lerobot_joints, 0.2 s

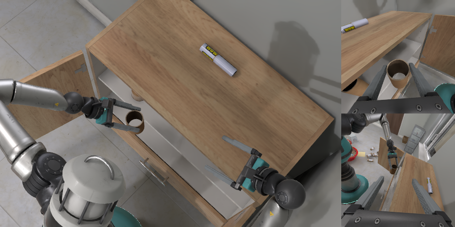R joints 74 25 -23 80 -71 108 -57, 418 -44 1043, -17 82 -54, 90 36 26, 80. L joints 50 104 -83 133 -63 5 -46, 345 241 782, 66 -52 -54, -62 -78 0, 62. Torso joints 73. Camera 86 -171 2166, 25 25 -94, 80 -59 6
{"right_j1.pos": 74.2, "right_j2.pos": 24.6, "right_j3.pos": -22.7, "right_j4.pos": 79.7, "right_j5.pos": -70.9, "right_j6.pos": 107.6, "right_j7.pos": -56.9, "right_grip.pos": 100, "left_j1.pos": 49.7, "left_j2.pos": 103.7, "left_j3.pos": -83.0, "left_j4.pos": 133.4, "left_j5.pos": -62.6, "left_j6.pos": 4.5, "left_j7.pos": -46.3, "left_grip.pos": 77, "t1.pos": 72.7}

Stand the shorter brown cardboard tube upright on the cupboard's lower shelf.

{"right_j1.pos": 74.2, "right_j2.pos": 24.6, "right_j3.pos": -22.7, "right_j4.pos": 79.7, "right_j5.pos": -70.9, "right_j6.pos": 107.6, "right_j7.pos": -56.9, "right_grip.pos": 100, "left_j1.pos": 41.8, "left_j2.pos": 98.4, "left_j3.pos": -87.4, "left_j4.pos": 129.5, "left_j5.pos": -64.0, "left_j6.pos": -8.4, "left_j7.pos": -49.1, "left_grip.pos": 76, "t1.pos": 72.8}
